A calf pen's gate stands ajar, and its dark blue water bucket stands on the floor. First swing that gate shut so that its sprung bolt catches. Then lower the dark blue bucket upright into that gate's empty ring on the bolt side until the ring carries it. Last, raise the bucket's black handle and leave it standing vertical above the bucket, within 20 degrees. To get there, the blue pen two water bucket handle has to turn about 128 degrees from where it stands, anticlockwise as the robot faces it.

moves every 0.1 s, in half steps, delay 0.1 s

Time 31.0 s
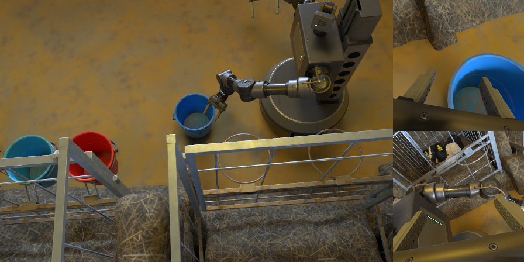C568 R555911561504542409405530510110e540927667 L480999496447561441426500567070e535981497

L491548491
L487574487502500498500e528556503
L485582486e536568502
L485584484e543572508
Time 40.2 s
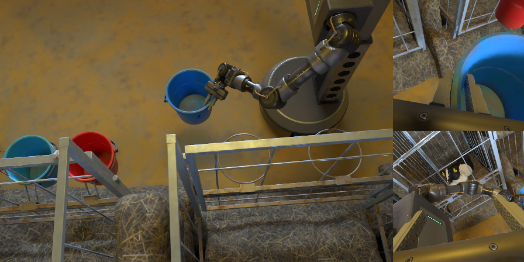C568 R555811561504541409405530510110e540827666 L481969466450562440423500563021e557908448

L515420411502494502500
L515420413
L515418413500494504500
L515418413500494504500
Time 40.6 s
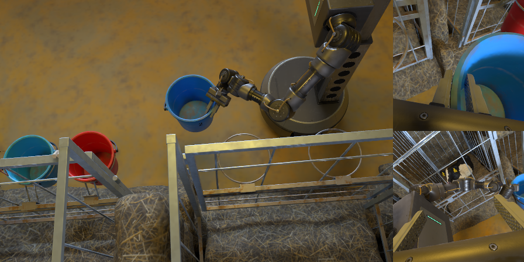C568 R555811561504542409405530510110e540827666 L484951446453563438421500561021e568907431

L515420413500494502500
L517420415502494502500
L517418415502494504500
L515418415502494504500
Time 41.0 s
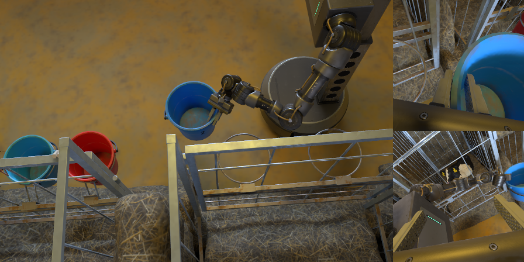C568 R555811561504542409405530510110e540827666 L487938432455564437419500558021e575908426

L519420415500494504500
L528430420500494502500
L544440424e544510480
L563456430500496504500e562518482
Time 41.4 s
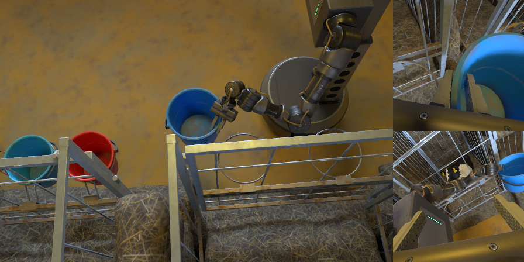C568 R555811561504542409405530510110e540827666 L491924415457563436417500556021e582910423

L583470438500496504500e576524484
L596480441
L602486446500496502500
L602488446
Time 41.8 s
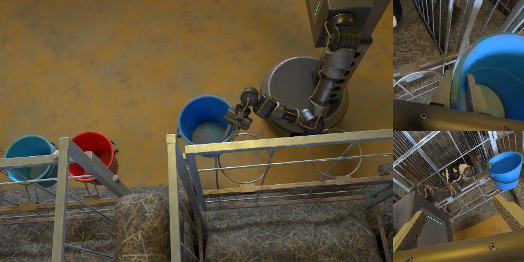C568 R555811561504542409405530510110e540828666 L508919403457563435416500555021e596916421

L602488448502496502500
L604490448502496502500
L602490448
L600490448500496504500
